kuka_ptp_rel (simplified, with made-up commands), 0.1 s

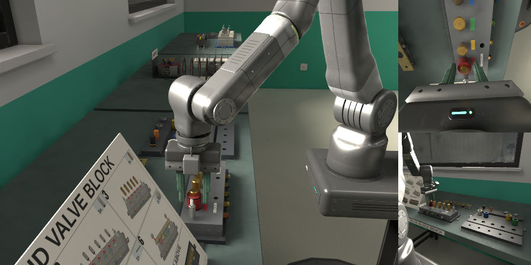R joints -40 40 86 0 53 -49, 487 275 895, 0 0 -100, -100 1 0, 41. Torso joints 432. Base. Camera 413 902 1316, 9 -91 -40, -100 -9 -1

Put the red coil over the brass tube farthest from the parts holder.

GRIP(43.7)
